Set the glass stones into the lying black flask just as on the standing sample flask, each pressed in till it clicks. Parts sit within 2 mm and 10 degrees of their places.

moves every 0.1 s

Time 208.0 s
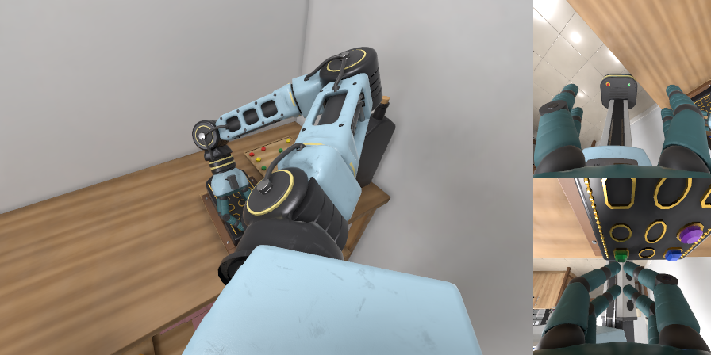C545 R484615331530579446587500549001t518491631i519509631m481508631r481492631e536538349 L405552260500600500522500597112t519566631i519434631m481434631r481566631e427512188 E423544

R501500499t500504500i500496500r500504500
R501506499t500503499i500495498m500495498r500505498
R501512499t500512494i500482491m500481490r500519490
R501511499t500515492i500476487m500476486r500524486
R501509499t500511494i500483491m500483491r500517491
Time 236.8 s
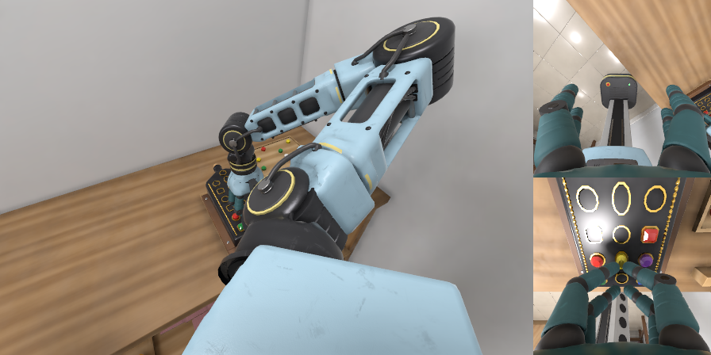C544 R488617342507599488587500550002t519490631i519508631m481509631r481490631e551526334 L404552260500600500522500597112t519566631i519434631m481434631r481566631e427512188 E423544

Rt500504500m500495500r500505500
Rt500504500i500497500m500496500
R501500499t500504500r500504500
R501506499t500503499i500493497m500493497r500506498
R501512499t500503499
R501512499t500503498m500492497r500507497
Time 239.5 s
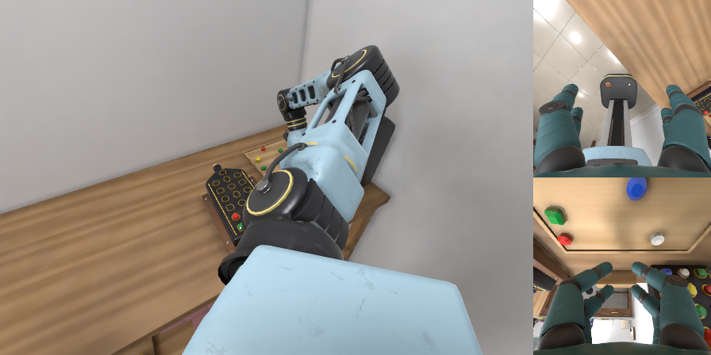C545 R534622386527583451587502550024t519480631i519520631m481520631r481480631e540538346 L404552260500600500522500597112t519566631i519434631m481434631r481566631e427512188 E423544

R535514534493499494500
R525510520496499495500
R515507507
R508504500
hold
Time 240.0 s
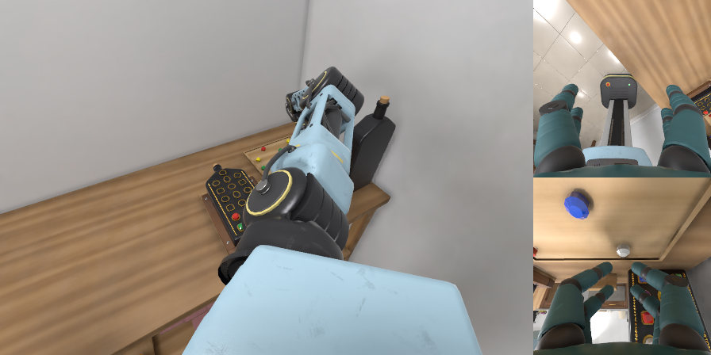C545 R542625392531579447586501550024t519480631i519520631m481520631r481480631e530548352 L404552260500600500522500597112t519566631i519434631m481434631r481566631e427511188 E423544

hold
hold
hold
hold
R500505501
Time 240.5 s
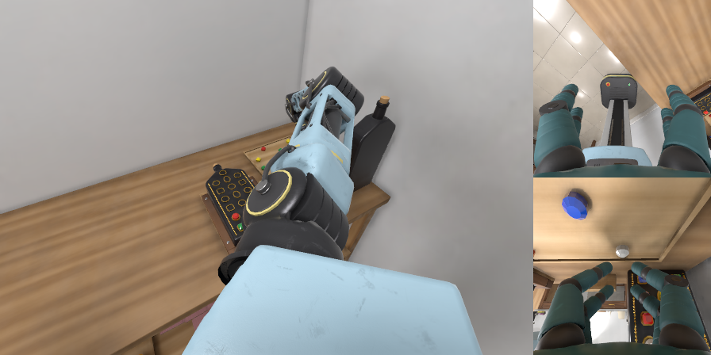C545 R542626392531579447586500551024t519480631i519520631m481520631r481480631e530548352 L404552260500600500522500597112t519566631i519434631m481434631r481566631e427512188 E423544

R500511502
R500514502
R500512501
R500508500
R500505499
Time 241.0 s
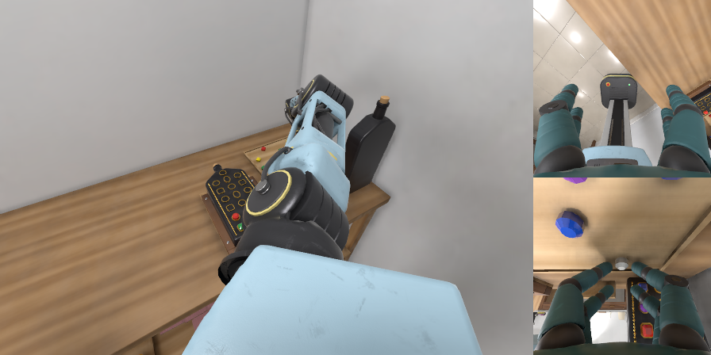C545 R542630393531579447586500551024t519480631i519520631m481520631r481480631e526551354 L404552260500600500522500597112t519566631i519434631m481434631r481566631e427512188 E423544

hold
R501501499
hold
Rt500505500i500495500m500496500r500505500
hold
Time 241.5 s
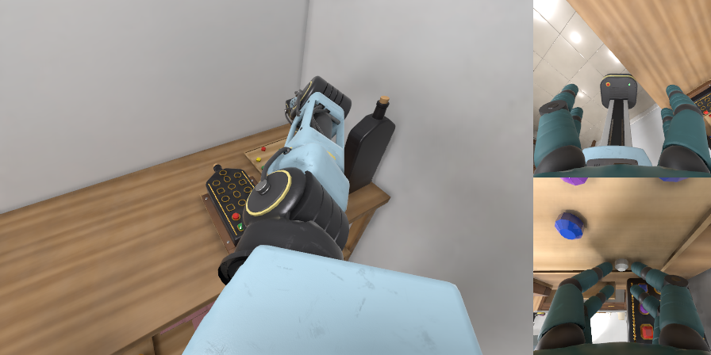C544 R542630393531579447586500551022t518481631i519519631m481519631r481482631e526552354 L404552260500600500522500597112t519566631i519434631m481434631r481566631e427512188 E423544

Rm500496500r500505500
Rt500502500i500498500m500499500r500502500
R500499498t500503499i500495499m500496499r500504499
R499491498t500503499r500504499
R496481495500501500500m500496499
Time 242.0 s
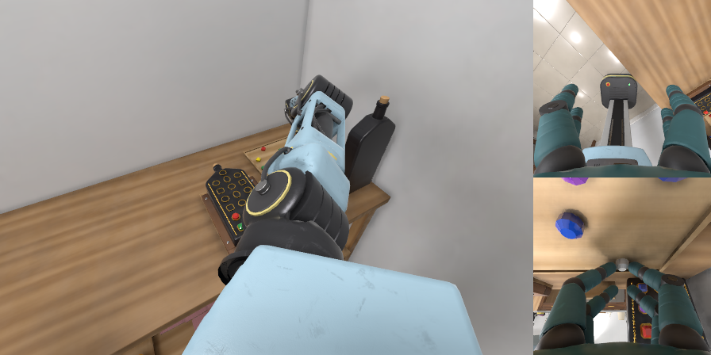C545 R542630393531579447586500551015t518485631i519516631m481514630r481487630e526552354 L404552260500600500522500597112t519566631i519434631m481434631r481566631e427512188 E423544

R486472482500505500500t500503499
R473468467500509500500e535468484
R463468454500513500500i500496499r500501499e539467479
R457470448500514501500
R455474445499515501500
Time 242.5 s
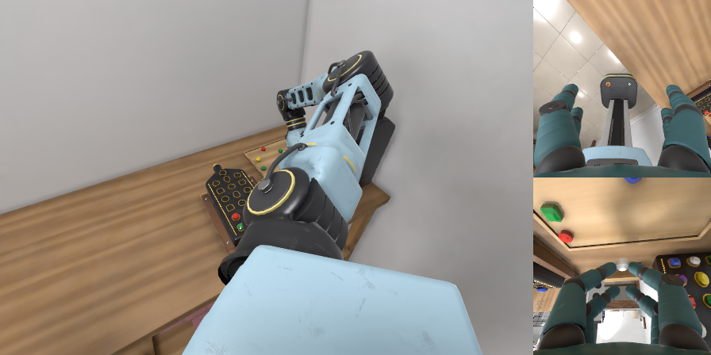C545 R529619380524579444592499539014t518485631i519516631m481512630r481489630e538540348 L404552260500600500522500597112t519566631i519434631m481434631r481566631e427512188 E423544

R454477444499516501500
R453482442499516500500
R453486441499516500500
R452491440498516501500
R452495441498516501500e511494489
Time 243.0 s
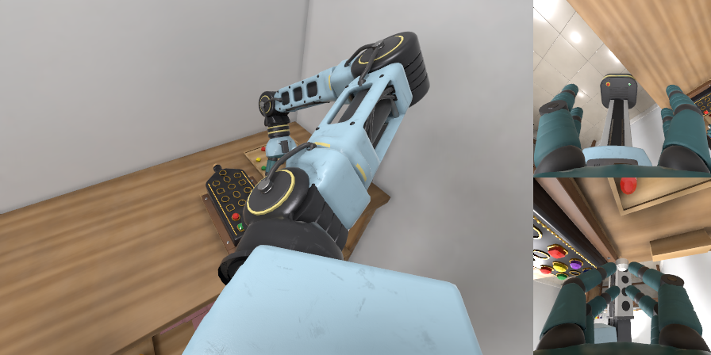C544 R511613358513580441598499520014t518485631i519516631m481512630r481489629e547531340 L404552260500600500522500597112t519566631i519434631m481434631r481566631e427512188 E423544

R451499441498516501500e509498492
R452502443499516501500
R456504449499514501500
R462506458499512501500
R475507469
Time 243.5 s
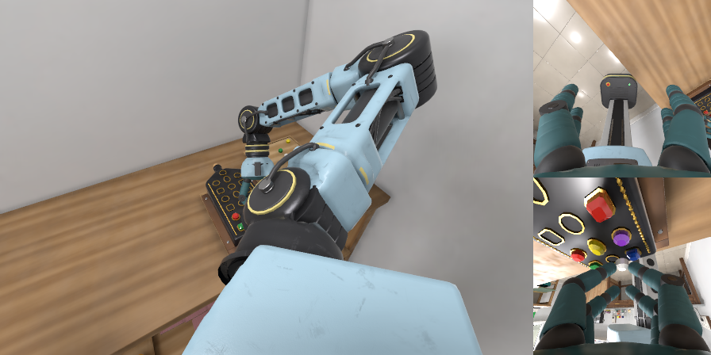C544 R493614338502579439600499502014t518485631i519516631m481512630r481489629e548531338 L404552260500600500522500597112t519566631i519434631m481434631r481566631e427512189 E423544

R486507479499505501500
hold
hold
hold
hold
hold
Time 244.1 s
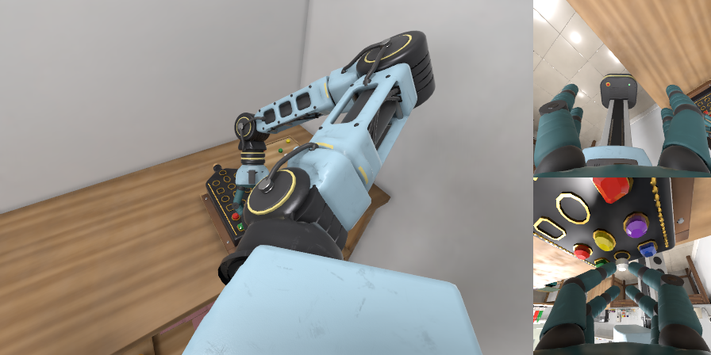C544 R491616335499579438600500499014t518485631i519516631m481512630r481489629e548531339 L404552260500600500522500597112t519566631i519434631m481434631r481566631e427512188 E423544

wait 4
R501500499
hold
hold
R501502499500499500500
R501504500500497500500
R501506500
R501506500t500502500i500497499
Rt500501500i500499500
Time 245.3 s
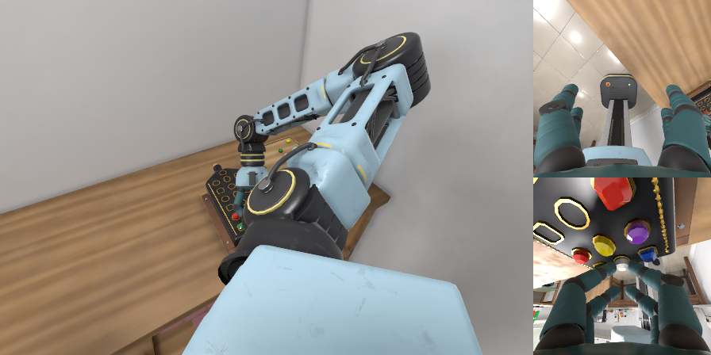C545 R491618335501579438600500502014t518485631i519516631m481512630r481489629e547532340 L404552260500600500522500597112t519566631i519434631m481434631r481566631e427512188 E423544

Rt500499500i500501500m500501500r500499500
Rt500498500i500502500m500502500r500498500
hold
hold
R500500499
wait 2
R501493498
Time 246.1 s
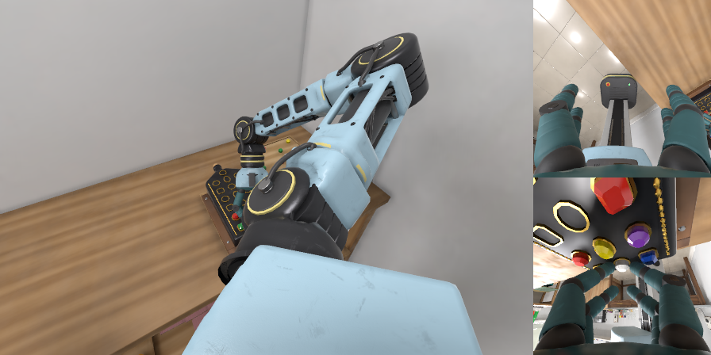C544 R491618335501579438600500502018t518483631i519518631m481514630r481487629e547532340 L404552260500600500522500597112t519566631i519434631m481434631r481566631e427512188 E423544

R502488498t500505500i500495500m500498501r500501502
R502488498
Rt500505500i500495500m500497501r500502501
R501496499t500505500i500495500m500496501r500504501
Rt500505500i500495500m500496500r500505500
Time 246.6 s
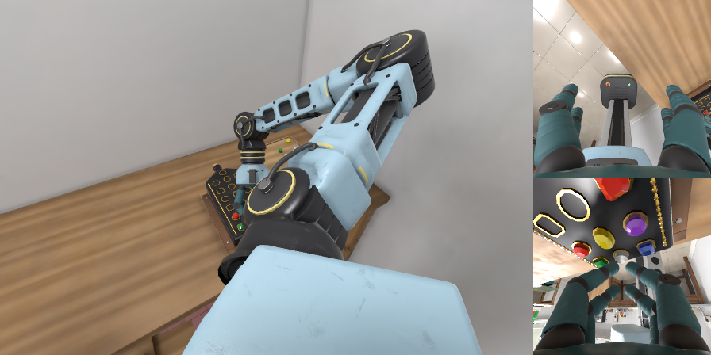C544 R491615335501579438600500502006t518490631i519512631m481511631r481490631e548531339 L404552260500600500522500597112t519566631i519434631m481434631r481566631e427512188 E423544

Rt500505500i500495500m500495500r500505500
Rt500505500i500495500m500495500r500505500
Ri500495500m500495500r500504500
R501500499t500504499i500494498m500494498r500506498
R500505499t500513493i500480489m500480489r500520489
R500511499t500509496i500487494m500487494r500514494
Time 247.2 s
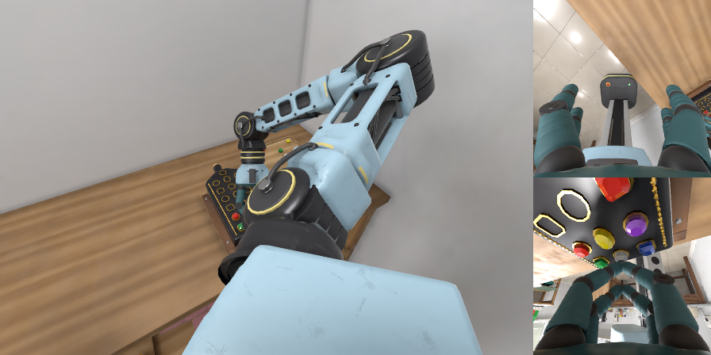C544 R491616335501579438600500502000t518495631i519506631m481506631r481494631e548531339 L404552260500600500522500597112t519566631i519434631m481434631r481566631e427512188 E423544

R501511499t501504499i500495498m500495498r500506498
Rt501506497i500491496m500492496r500509496
Rm500491496
Rt502508496i500489495m500489495r500511494
Ri500487495m500488495r500512494
Rt502510496i500486494m500487493r500514493
R501505502t501510496
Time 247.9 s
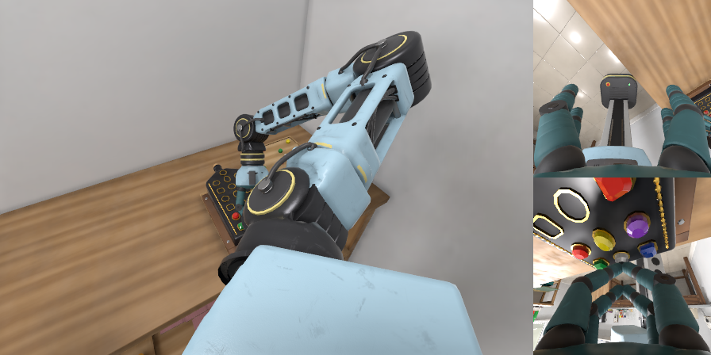C544 R491617335501579439600500502000t517494631i519507631m481506631r481495631e547531341 L404552261500600500522500597112t519566631i519434631m481434631r481566631e427512190 E423544

R501496509502504499500t501504498i500492497m500493496r500507496
R502487520504509498500t501494500i500504499m500505499r500495499e507497493
R503486541508518495500t501487500i500512500m500513500r500486500e508495492
R504488558512527493500t501487500i500514500m500513500r500486500
R504494569515533492500i500511501
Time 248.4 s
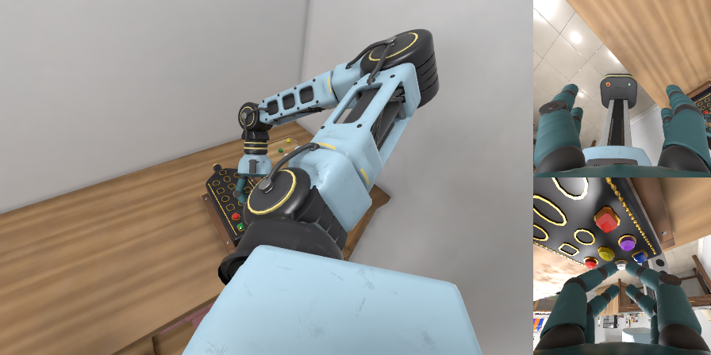C545 R491614345495583444599496486015t518484631i519515631m481515631r481486631e549530337 L404552261500600500522500597112t519566631i519434631m481434631r481566631e427512188 E423544

R504497575517536491500
R504499578518537491500
R504501579518538491500
R504501579518538490500
R503504577518538490500e483503513
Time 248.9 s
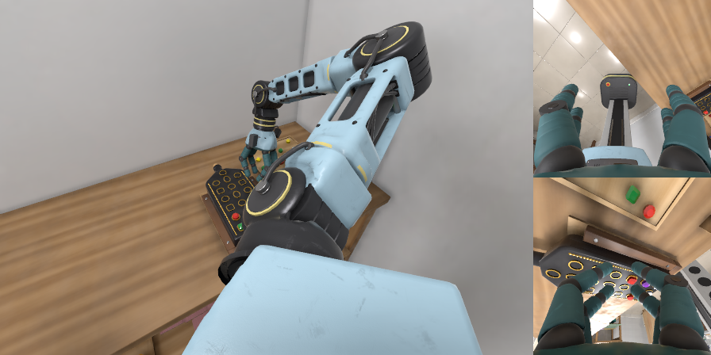C545 R492614376485594469580493440023t518480631i519520631m481520631r481480631e545528340 L404552260500600500522500597112t519566631i519434631m481434631r481566631e427512188 E423544

R502511570518539489500e480505515
R502522560517538489500
R501531544514535489500
R501536528511529489500
R499531514507519492500
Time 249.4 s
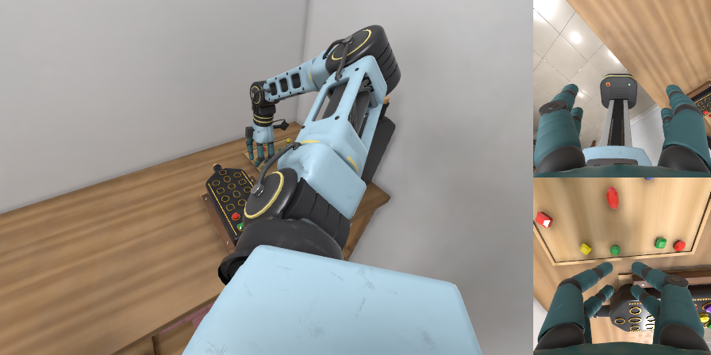C545 R493621397490599492545498411024t518480631i519520631m481520631r481480631e537531346 L404552260500600500522500597112t519566631i519434631m481434631r481566631e427511188 E423544

R498522505
hold
hold
R500501499501501500500
hold
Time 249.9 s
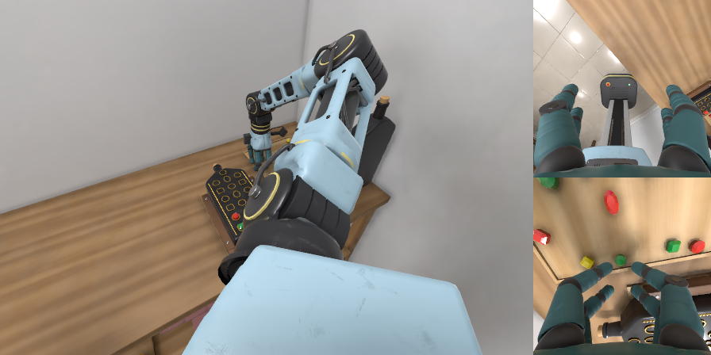C545 R493628400495600498533500406024t518480631i519520631m481520631r481480631e534533348 L404552260500600500522500597112t519566631i519434631m481434631r481566631e427511188 E423544

R500500499
hold
R501501499
R500506500
R500511501
R500513501
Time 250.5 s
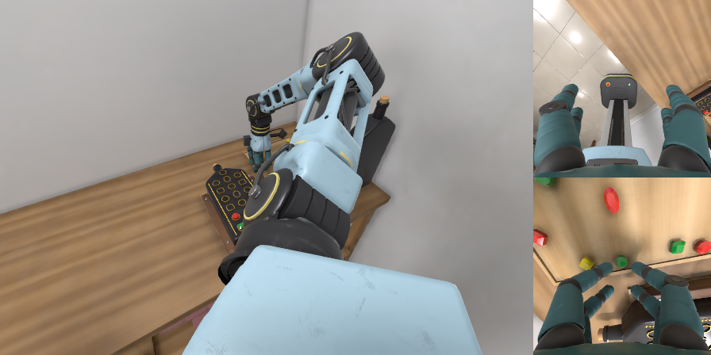C545 R492630401495600498533500405024t518480631i519520631m481520631r481480631e533534349 L404552260500600500522500597112t519566631i519434631m481434631r481566631e427511188 E423544

R500512500
R500508499
R500505499
hold
R501501499
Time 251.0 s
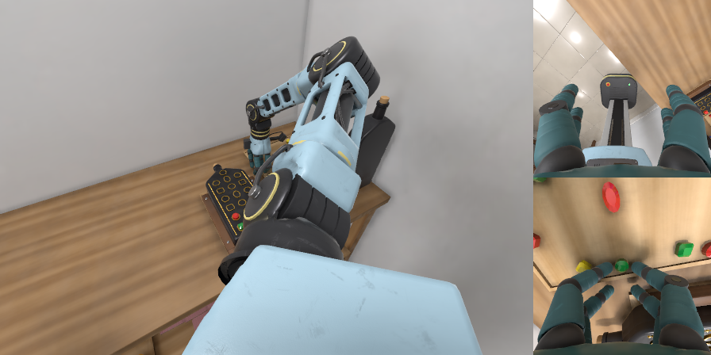C544 R492633401495600498533500405024t518480631i519520631m481520631r481480631e532535350 L404552260500600500522500597112t519566631i519434631m481434631r481566631e427512188 E423544

hold
Rt500504500i500495500m500496500r500505500
hold
Rt500504500m500496500
Ri500498500r500501500
Rt500502499i500496499m500496499r500504499
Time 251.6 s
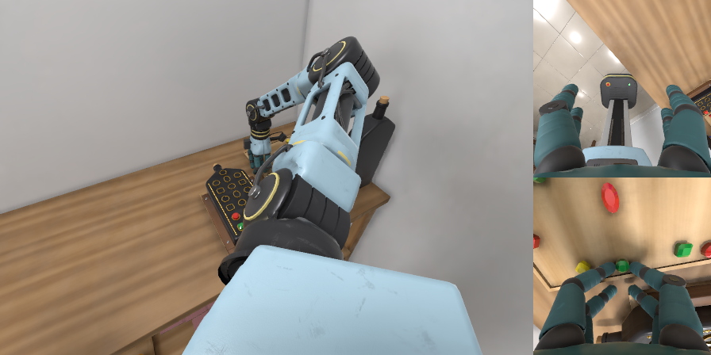C544 R492633401495600498533500405017t518484631i519517631m481516631r481485631e532535350 L404552260500600500522500597112t519566631i519434631m481434631r481566631e427512189 E423544

Rt500502499i500496499
R500499500
R500491500i500496499
R500480501501501500500t500501500
R500462499501503500500
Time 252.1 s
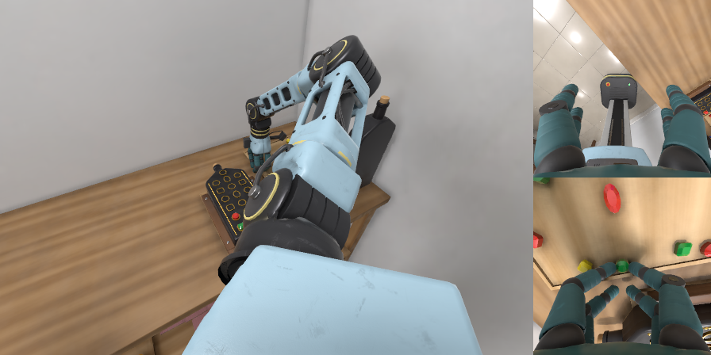C545 R492632401495600498533500405015t518485630i519516631m481513630r481488630e533534349 L404552260500600500522500597112t519566631i519434631m481434631r481566631e427511188 E423544

R498450493500506500500t500502500
R493453477500509501500e515474483
R488465459499511500500r500501500e515473481
R484480445499512500500
R482490437499512500500
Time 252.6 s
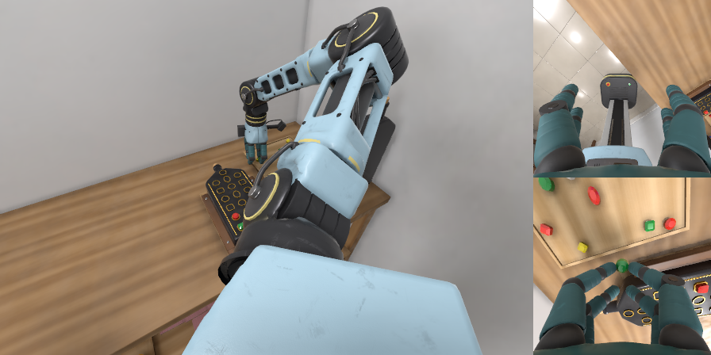C545 R489616392495600500521501402015t518485631i519516631m481513630r481488630e538524343 L404552260500600500522500597112t519566631i519434631m481434631r481566631e427512188 E423544

R480496434499511500500
R480499432499511500500
R481500431499511500500
R482501433499511501500e496483490
R485504439499509501500e495488494
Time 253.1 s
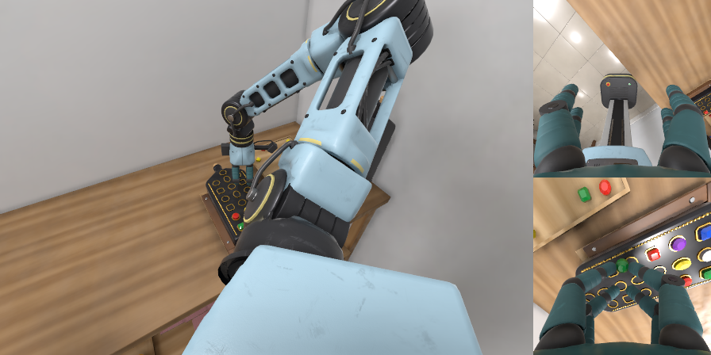C544 R481615367495600501506501400015t518485631i519516631m481513630r481489630e538514337 L404552260500600500522500597112t519566631i519434631m481434631r481566631e427512188 E423544

R488506449499508501500
R491508466
R494509481
hold
hold
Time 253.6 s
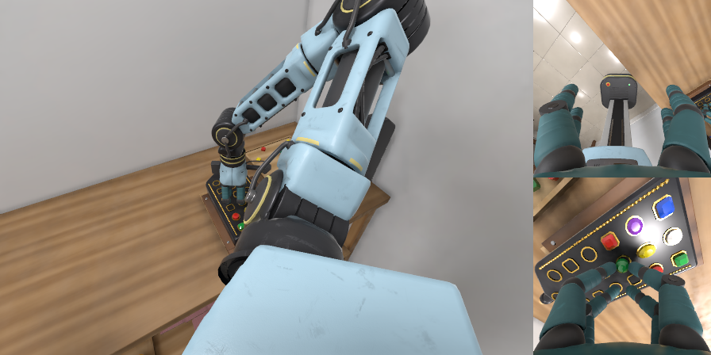C544 R477619354495600501499501400015t518485631i519516631m481513630r481489630e535512337 L404552260500600500522500597112t519566631i519434631m481434631r481566631e427512189 E423544

R500501498499500500500
hold
hold
hold
hold
R500501499
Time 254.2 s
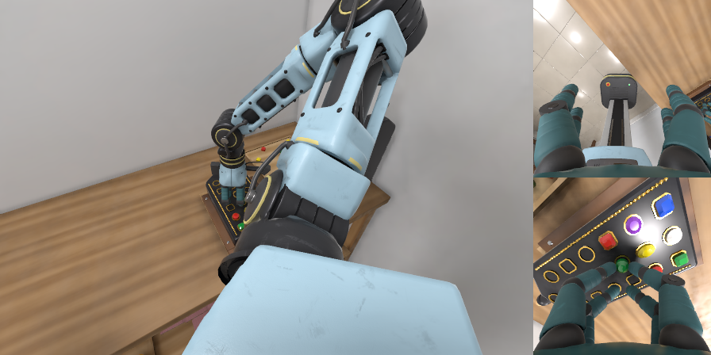C544 R477619354495600500499500400015t518485631i519516631m481513630r481489630e535513337 L404552260500600500522500597112t519566631i519434631m481434631r481566631e427512188 E423544

R500503499
R500505499500501500500
R501505499i500498500m500499500
R501504499t500501500i500499500
Rt500499500i500501500m500501500r500499500
